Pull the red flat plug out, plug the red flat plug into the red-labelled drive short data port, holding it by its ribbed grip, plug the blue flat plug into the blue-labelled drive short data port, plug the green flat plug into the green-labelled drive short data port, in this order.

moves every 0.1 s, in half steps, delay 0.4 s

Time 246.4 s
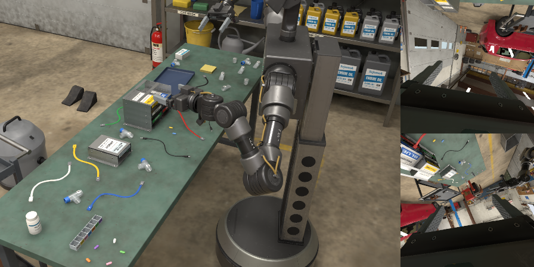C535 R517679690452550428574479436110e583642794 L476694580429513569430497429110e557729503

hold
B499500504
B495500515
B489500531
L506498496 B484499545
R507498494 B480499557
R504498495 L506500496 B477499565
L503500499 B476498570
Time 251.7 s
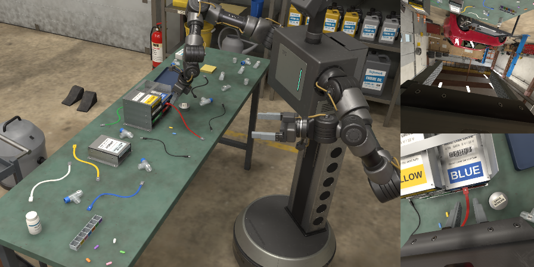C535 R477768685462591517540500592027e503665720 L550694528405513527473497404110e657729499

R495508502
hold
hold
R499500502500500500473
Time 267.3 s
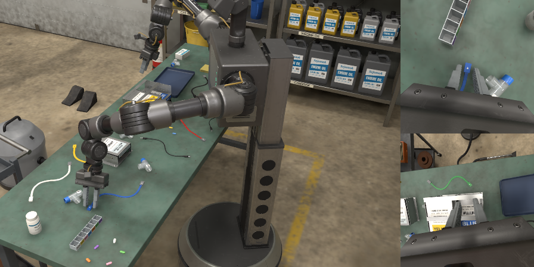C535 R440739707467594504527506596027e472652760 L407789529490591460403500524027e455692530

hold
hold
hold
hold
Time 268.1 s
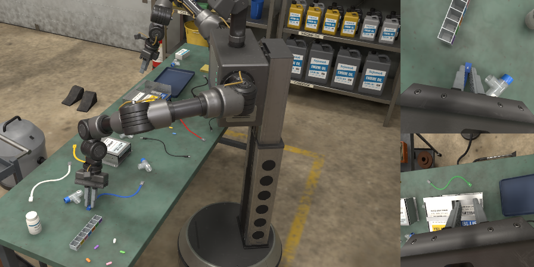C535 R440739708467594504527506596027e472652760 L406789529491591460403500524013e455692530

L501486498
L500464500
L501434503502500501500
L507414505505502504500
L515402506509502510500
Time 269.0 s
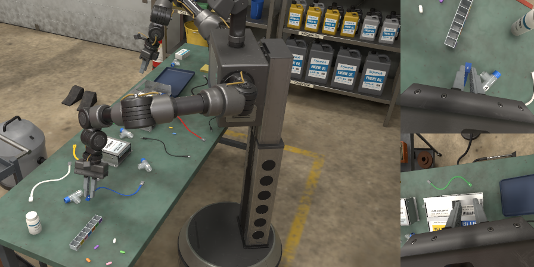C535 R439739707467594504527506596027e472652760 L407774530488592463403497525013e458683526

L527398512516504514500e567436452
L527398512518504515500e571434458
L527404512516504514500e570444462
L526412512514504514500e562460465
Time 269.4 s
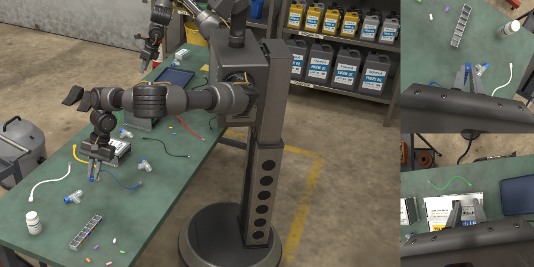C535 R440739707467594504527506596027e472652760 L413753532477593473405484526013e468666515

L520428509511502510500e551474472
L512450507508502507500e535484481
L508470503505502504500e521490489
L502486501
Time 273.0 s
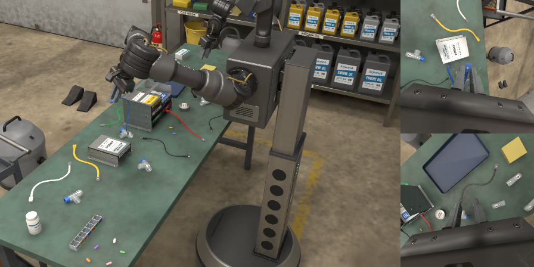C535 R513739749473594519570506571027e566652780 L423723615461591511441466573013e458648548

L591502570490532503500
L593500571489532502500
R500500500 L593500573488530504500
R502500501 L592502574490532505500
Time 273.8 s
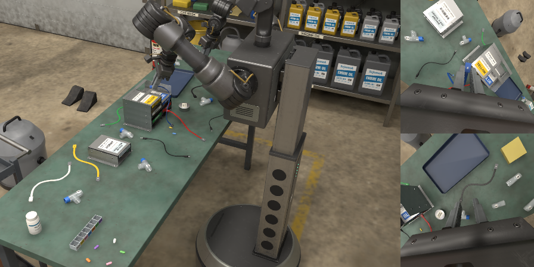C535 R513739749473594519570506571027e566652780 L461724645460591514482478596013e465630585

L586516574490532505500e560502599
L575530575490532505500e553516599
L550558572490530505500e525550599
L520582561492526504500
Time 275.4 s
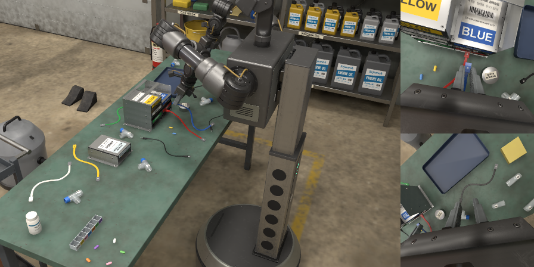C535 R513739749473594519570506571027e567652780 L480770685462591517540500592013e472667643

L496500500
hold
hold
hold
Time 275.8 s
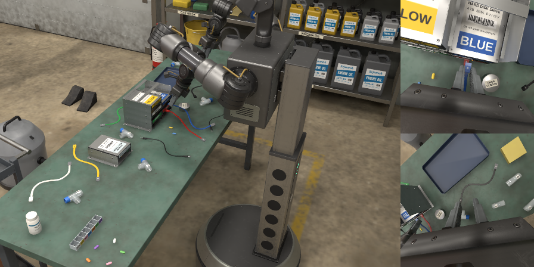C535 R513739749473594519570506571027e567652780 L474772687461591517541500591013e470670642

hold
L498500499500502500500
L494500498
L492498499500502500500
L491498501
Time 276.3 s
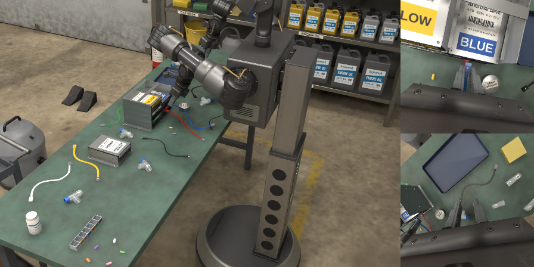C535 R513739749473594519570506571027e567652780 L474772687461591517541500591013e470670642

L488500504
L490500505
L490500505
L487500506
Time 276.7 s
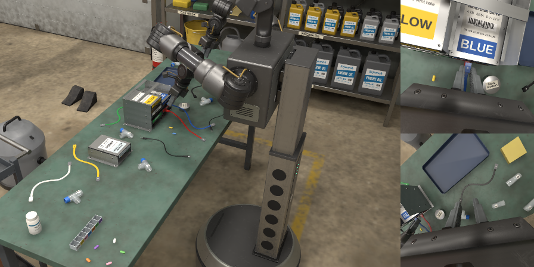C535 R513739749473594519570506571027e567652780 L473772687462591517542500591013e469670641

L483500506
L482500508
L482500508503500503500
L479500509
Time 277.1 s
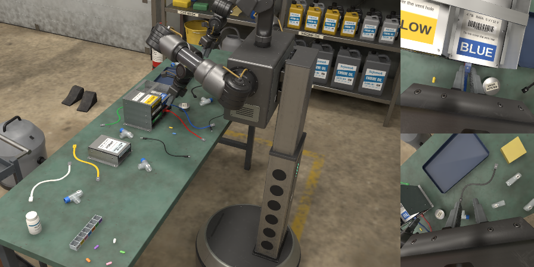C535 R514739749473594519570506571027e567652780 L472772688462591517542500591013e468670640

L479502509
L480500508
L478500509
R495502502 L475500510
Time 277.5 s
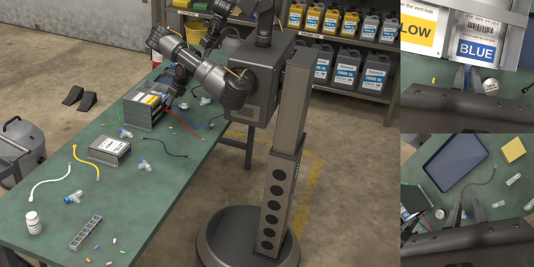C535 R514739749473594519570506571027e567652780 L471772688463591517542500591013e468670640

L496502500500500500500
L498502499501500503500
hold
hold
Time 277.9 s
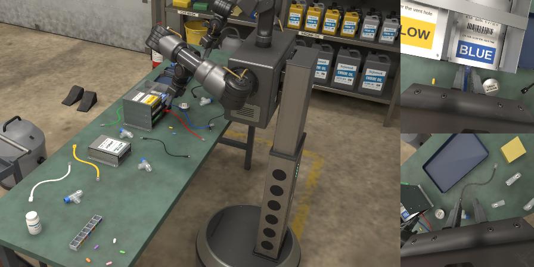C535 R514739749473594519570506571027e567652780 L470772688464592517542500591013e467670639

hold
hold
L500500500501500503500
L503500499
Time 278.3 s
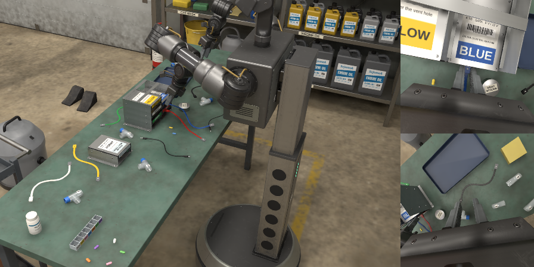C535 R513739749473594519570506571027e566652780 L470772688463591517542500591013e467670639

L503500497
hold
hold
L501500498500500500500
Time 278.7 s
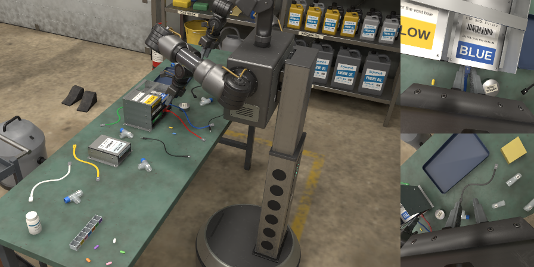C535 R513739749473594519570506571027e566652780 L470772688462591518542500591013e468670640

hold
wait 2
L500500500
hold
hold
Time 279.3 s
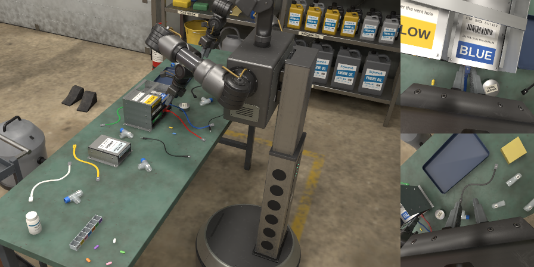C535 R513739749473594519570506571027e566652780 L470772688461590518542500591013e468670640

hold
L500500500500500500514
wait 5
L503496497
L514484492
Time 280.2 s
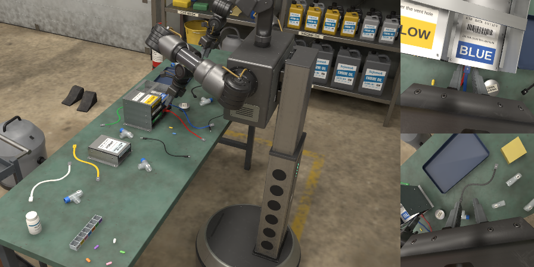C535 R513739749473594519570506571027e566652780 L470772688461590518542500591027e468670640

L526468488
L536450483
L544436480
L546420481
L543414482
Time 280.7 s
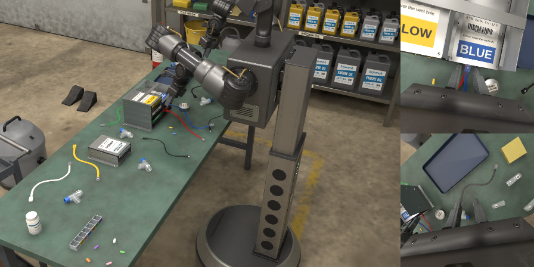C535 R513739749473594519570506571027e566652780 L471771688461590518542500591027e468669640

L536418483
L531428486
L521448491
L511468493
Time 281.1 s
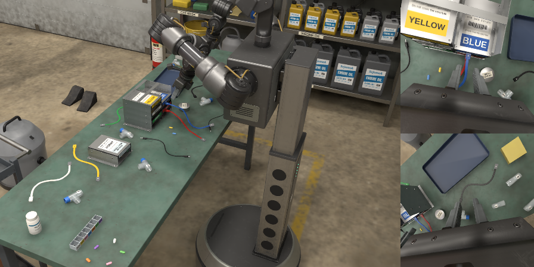C535 R513739749473594519570506571027e566652780 L479760685461590518542500591027e472658639

R500500500 L505486498
hold
hold
B500500501
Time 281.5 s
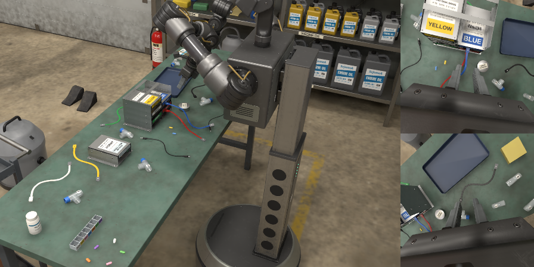C535 R513739749473594519570506571027e566652780 L486743681461590518542500591027e477646635

B502500509
B506500522
R496500499 L496500499 B511500538
L492502497 B514501550
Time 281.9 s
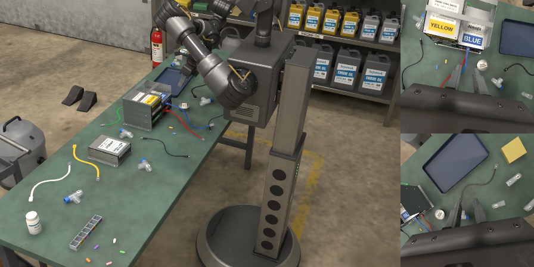C535 R513739749473594519570506571027e567652780 L487741681461590518542500591027e477644635

R491502497 B517501561
B519501567
B520501570
B520501571
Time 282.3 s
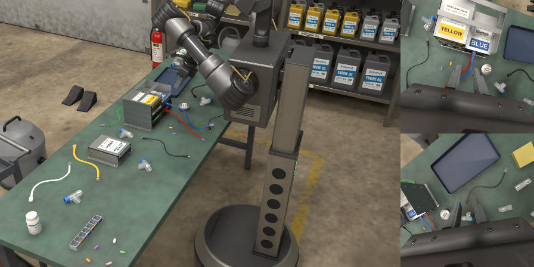C535 R501739745471594517564506576027e555652780 L481741675460590515535500594027e475644629

L501498498 B519501569
B517501562
B515501552
B512501540
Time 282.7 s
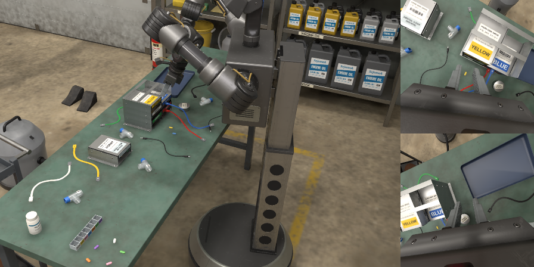C535 R475739731469594512550506587027e518652775 L467742659458591508518500598027e470644612

B507500525
R505498504 L505498504 B503500511
R506498507 L506498507
hold
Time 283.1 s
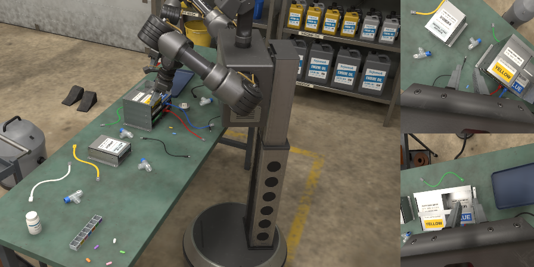C535 R450739712467594506532506594027e484652763 L456741639458591500498500600027e468644593

R502500501
hold
hold
hold
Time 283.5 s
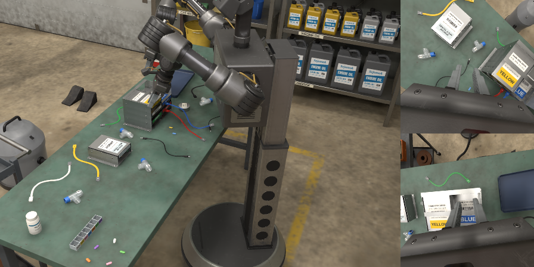C535 R445739707467594504528506596027e477652759 L454741634458591498494500600027e468644589

L500500500
hold
hold
hold
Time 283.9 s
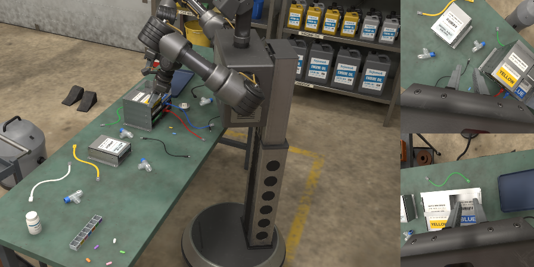C535 R445739707467594504528506596027e477652760 L454741634458591498494500600027e468644589

R505504498497510497500
R510510495493520495500
R514516492490536492500
R514520490488550487500
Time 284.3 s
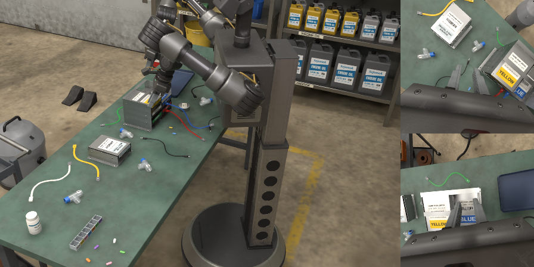C535 R445739707467594504528506596027e477652760 L454741635457590497494500600027e468644589

R503518492487560484500
R491512497488564485500e485500484
R483508500490566486500e487498484
R478504502492564486500e487500484
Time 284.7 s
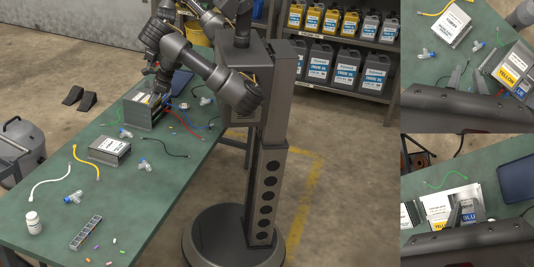C535 R447742706472596505546509588027e476652758 L454741635457590497494500600027e468644589

R473502505495564485500e483504483
R468502505497566486500e480504480
R464502504499568487500e479504477
R464502504500566487500e476504472
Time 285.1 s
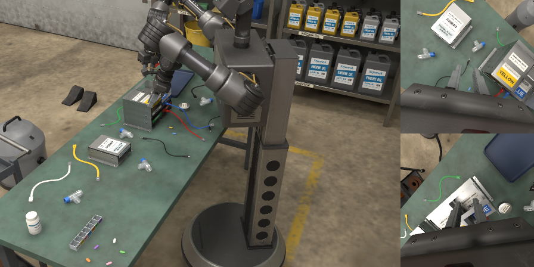C535 R445744706485599507582508557027e472653755 L454741635457590497494500600027e468644589

R464502504504566489500e474504467
R466506505507566488500e475494459
R468512507509566488500e472498455
R468518505510564489500e468510459
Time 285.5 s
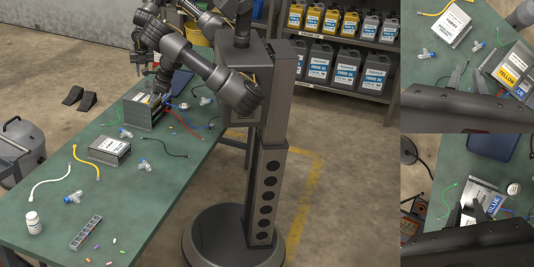C535 R439745707498600508598501518027e468654751 L454741635457590497494500600027e468644589

R469528503512564490500
R471538504514564490500
R475552504516560491500
R480564503518556492500
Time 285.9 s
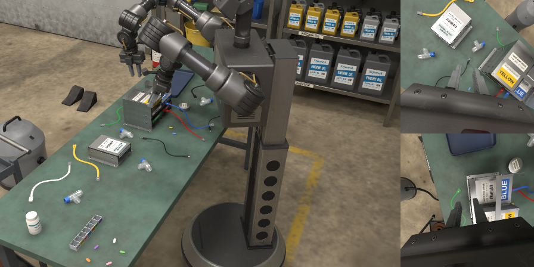C535 R431746708513599510593491464027e462654742 L454741634457590497494500600027e468644589

R486574503515548493500
R491578501515540495500
R493576502515536495500
R493570502512532496500
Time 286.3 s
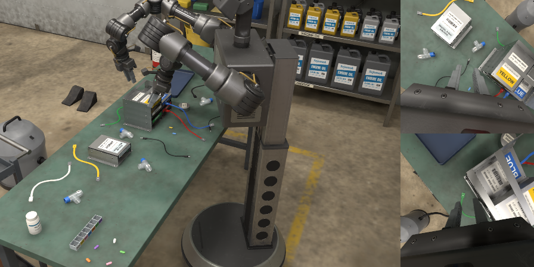C535 R426754709525596511571490430027e454661734 L454741635457590497494500600027e468644589

R496552500510522497500
R498534499507514498500
R498514499
R500504500
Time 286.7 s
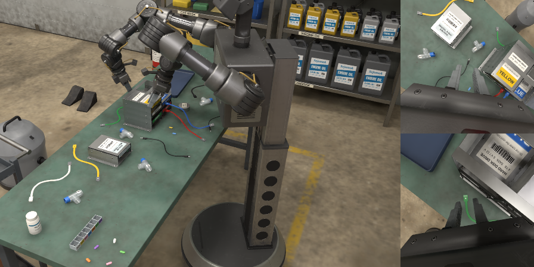C535 R423772709535593513542497409027e447675726 L454741635457590497494500600027e468644589

hold
hold
hold
R502516505
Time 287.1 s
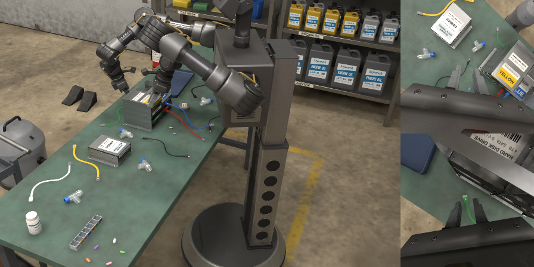C535 R423778709537592513533500406027e445682722 L454741634458590497494500600027e468644589

R503532510500502500500
R505544510
R504544508
R502538505
R500526500499500502500
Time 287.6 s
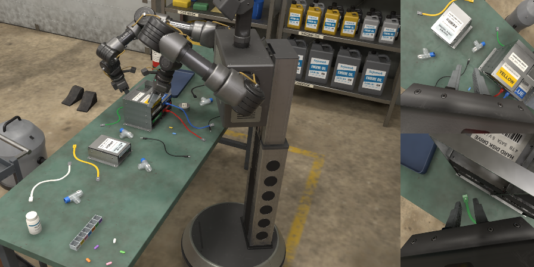C535 R423779709537592513534500406027e445683723 L454741634457590498494500600027e468644589

hold
R500502500
R502502501500500500473
hold
